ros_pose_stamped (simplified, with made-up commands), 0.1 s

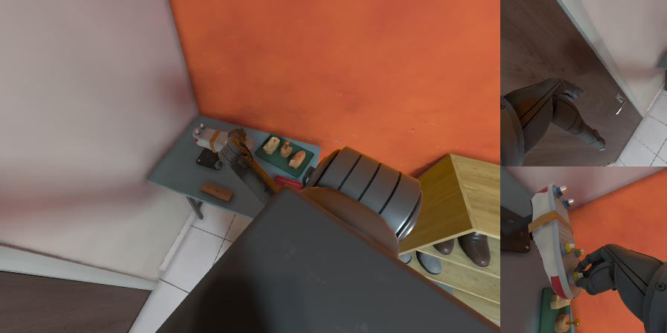R 464 -426 959, 1 -53 -85, 85 -44 28, 0, tips 11 32 104, 22 50 106, 4 36 101, -9 36 47, -18 35 42. L 365 434 1553, 0 0 -100, -100 0 0, 81, tips 13 10 103, 18 -89 104, 3 -89 105, -11 -90 102, -24 -88 86. Base. Head -50 54. Camera 97 -55 1523, 38 -44 -81, -76 -65 0
right_pose: {position: {x: 0.4638, y: -0.4263, z: 0.9586}, orientation: {x: 0.837, y: 0.472, z: -0.130, w: 0.242}}
right_gripper: {position: 0.0000}
right_thumb: {thumb_x: 0.0105, thumb_y: 0.0317, thumb_z: 0.1036}
right_index: {index_x: 0.0224, index_y: 0.0502, index_z: 0.1063}
right_middle: {middle_x: 0.0043, middle_y: 0.0358, middle_z: 0.1007}
right_ring: {ring_x: -0.0087, ring_y: 0.0360, ring_z: 0.0471}
right_little: {little_x: -0.0183, little_y: 0.0352, little_z: 0.0425}
left_pose: {position: {x: 0.3653, y: 0.4344, z: 1.5525}, orientation: {x: 0.707, y: -0.707, z: 0.000, w: 0.000}}
left_gripper: {position: 0.0806}
left_thumb: {thumb_x: 0.0127, thumb_y: 0.0103, thumb_z: 0.1033}
left_index: {index_x: 0.0177, index_y: -0.0890, index_z: 0.1043}
left_middle: {middle_x: 0.0033, middle_y: -0.0895, middle_z: 0.1053}
left_ring: {ring_x: -0.0106, ring_y: -0.0901, ring_z: 0.1021}
left_little: {little_x: -0.0236, little_y: -0.0879, little_z: 0.0857}
base: {forward: 0.0000, left: 0.0000, turn_left: 0.000}
head: {pan: -0.864, tilt: 0.946}

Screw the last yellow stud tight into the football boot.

right_pose: {position: {x: 0.4657, y: -0.4250, z: 0.9583}, orientation: {x: 0.843, y: 0.462, z: -0.134, w: 0.240}}
right_thumb: {thumb_x: 0.0105, thumb_y: 0.0307, thumb_z: 0.1036}
right_index: {index_x: 0.0224, index_y: 0.0512, index_z: 0.1063}
right_middle: {middle_x: 0.0043, middle_y: 0.0368, middle_z: 0.1007}
right_ring: {ring_x: -0.0090, ring_y: 0.0354, ring_z: 0.0470}
right_little: {little_x: -0.0180, little_y: 0.0352, little_z: 0.0424}
left_pose: {position: {x: 0.3660, y: 0.4348, z: 1.5522}, orientation: {x: 0.707, y: -0.707, z: -0.001, w: 0.000}}
